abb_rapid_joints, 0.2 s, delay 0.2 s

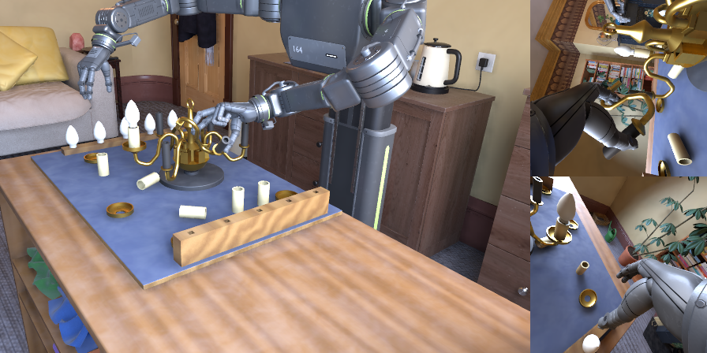R joints 89 76 -99 92 96 -43 -11, 543 -397 198, 0 1 -100, 91 41 0, 73, tips 12 -3 105, 20 82 106, 5 82 105, -8 34 56, -18 32 50. L joints 76 29 -118 125 -20 -81 68, 477 15 167, 76 14 -63, -51 73 -46, 70, tips 13 0 105, 20 -82 106, 5 -84 105, -9 -35 47, -18 -35 43. Torso joints 754. Base. Camera 1094 820 521, -64 -65 -40, -73 69 4
T_ROB_R: MoveAbsJ [89.1,75.7,-99.3,92.0,96.5,-43.2,-11.2], vmax, fine, tool0;
T_ROB_R: g_MoveTo 72.8;
T_ROB_R: Set_thumb [12.5,-3.4,104.6];
T_ROB_R: Set_index [19.9,82.2,105.7];
T_ROB_R: Set_middle [5.4,81.7,105.5];
T_ROB_R: Set_ring [-8.1,34.0,55.9];
T_ROB_R: Set_little [-17.5,32.3,50.3];
T_ROB_L: MoveAbsJ [76.0,29.3,-117.5,125.2,-20.4,-81.0,67.9], vmax, fine, tool0;
T_ROB_L: g_MoveTo 69.9;
T_ROB_L: Set_thumb [12.6,-0.5,104.7];
T_ROB_L: Set_index [19.9,-82.2,106.5];
T_ROB_L: Set_middle [5.1,-83.7,105.5];
T_ROB_L: Set_ring [-8.5,-35.4,47.2];
T_ROB_L: Set_little [-18.1,-34.9,42.7];
Set_torso [754.3];
Set_base [0.0,0.0,0.0];

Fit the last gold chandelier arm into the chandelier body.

T_ROB_R: MoveAbsJ [89.2,75.7,-99.3,92.1,96.4,-43.3,-11.2], vmax, fine, tool0;
T_ROB_R: g_MoveTo 73.0;
T_ROB_R: Set_thumb [12.6,-4.0,104.5];
T_ROB_R: Set_middle [5.4,82.6,105.2];
T_ROB_R: Set_little [-17.3,32.3,50.5];
T_ROB_L: MoveAbsJ [71.0,29.1,-117.1,126.4,-29.2,-80.1,46.4], vmax, fine, tool0;
T_ROB_L: g_MoveTo 55.4;
T_ROB_L: Set_thumb [13.6,-23.9,103.8];
T_ROB_L: Set_index [19.5,-72.2,108.2];
T_ROB_L: Set_middle [4.7,-71.4,105.3];
T_ROB_L: Set_ring [-8.6,-35.5,47.0];
T_ROB_L: Set_little [-17.7,-34.9,42.6];
Set_base [0.2,0.1,0.0];
